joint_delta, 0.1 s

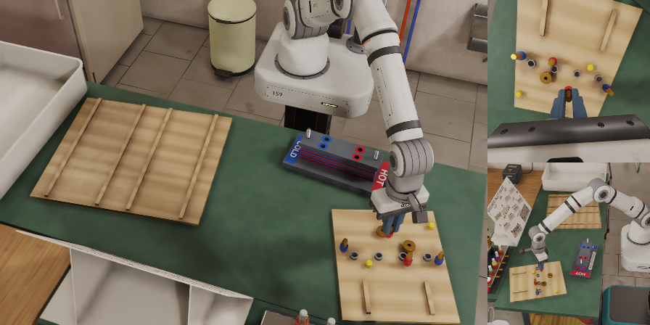R joints -32 46 75 0 58 -3, 613 345 98, 1 1 -100, 58 -82 0, 11. Torso joints 536. Base. Camera 1456 284 1156, -64 -22 -74, -32 95 0

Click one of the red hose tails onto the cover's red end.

R498407632501467567489
